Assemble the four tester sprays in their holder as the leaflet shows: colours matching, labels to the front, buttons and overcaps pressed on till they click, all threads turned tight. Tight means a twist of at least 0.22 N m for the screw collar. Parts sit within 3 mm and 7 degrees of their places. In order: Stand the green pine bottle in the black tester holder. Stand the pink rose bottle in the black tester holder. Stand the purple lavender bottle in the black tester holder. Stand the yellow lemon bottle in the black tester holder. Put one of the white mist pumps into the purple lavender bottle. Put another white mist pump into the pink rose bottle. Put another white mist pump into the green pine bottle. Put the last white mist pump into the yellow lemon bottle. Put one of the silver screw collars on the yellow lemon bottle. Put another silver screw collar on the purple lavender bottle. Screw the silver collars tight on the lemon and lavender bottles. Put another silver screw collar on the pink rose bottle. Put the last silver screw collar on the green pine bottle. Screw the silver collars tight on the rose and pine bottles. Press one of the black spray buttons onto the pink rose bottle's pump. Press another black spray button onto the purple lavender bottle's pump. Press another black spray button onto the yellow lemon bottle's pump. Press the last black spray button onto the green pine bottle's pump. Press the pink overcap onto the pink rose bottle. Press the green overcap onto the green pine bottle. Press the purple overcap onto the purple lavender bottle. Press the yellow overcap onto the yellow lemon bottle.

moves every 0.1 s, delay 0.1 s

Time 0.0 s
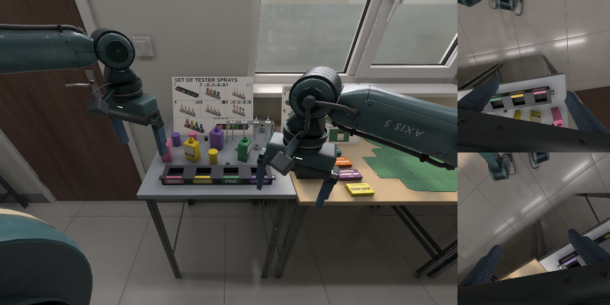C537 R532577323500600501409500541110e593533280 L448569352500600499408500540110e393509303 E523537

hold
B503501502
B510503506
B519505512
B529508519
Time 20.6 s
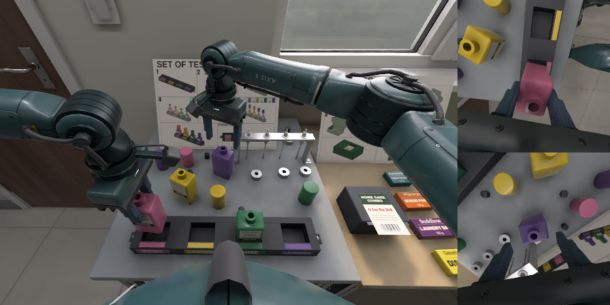C544 R497589358500600499411500546073e558538315 L457590305500600500491500400044e386517288 E500545

hold
R500501500
hold
hold
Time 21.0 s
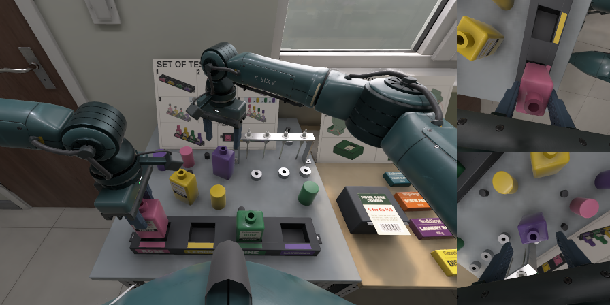C544 R497589358500600500411500546073e558538315 L458593305500600500498500400044e387519289 E500545

R500511500500502500500 L499504501
R500523500 L498509502e501500501
R501529500500502500500 L499511501
R501528500 L500510501
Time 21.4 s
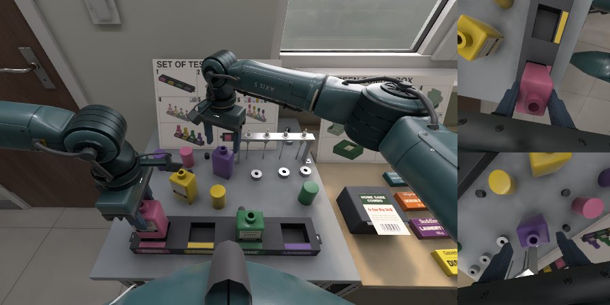C544 R497593358500600500412500547073e558541315 L457594305500600500498500400044e387519289 E500545

R500523500 L500512500
R499517499 L500514500
R500509500 L500514500
L500512500
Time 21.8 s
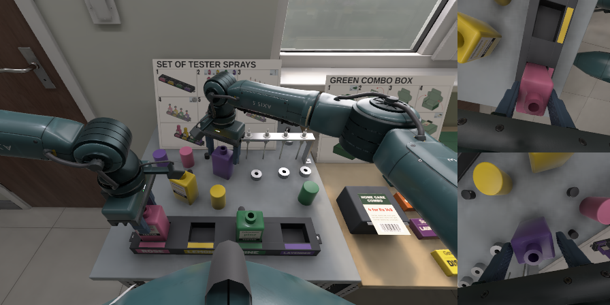C544 R497605358500600500413500548073e558546314 L457601305500600500498500400044e387521291 E500545

R500500500 L500509500
L500506500
hold
hold
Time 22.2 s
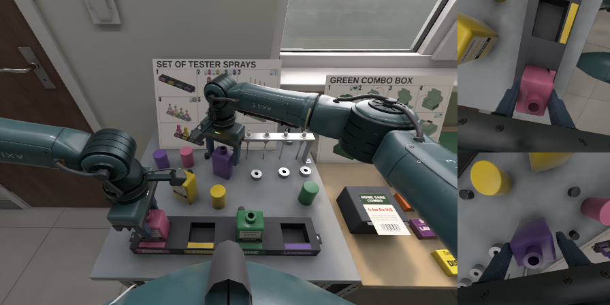C544 R497605358500600500412500548073e558546314 L457604305500600500498500400044e388523292 E500545

L500500500
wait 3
R500500500500500500480 L500500500500500500515
hold
hold
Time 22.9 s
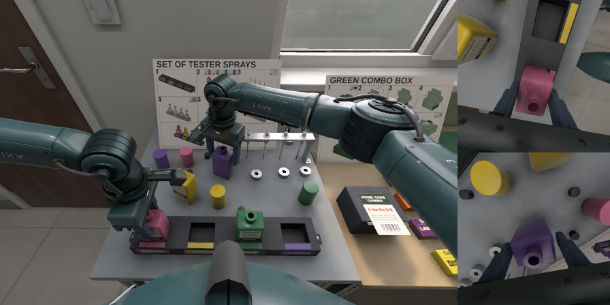C544 R497605358500600500413500548067e558546314 L457604305500600500498500400052e388523292 E500545

hold
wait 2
R500499500500500500493
R501493499500503500504
R502484497500508500500
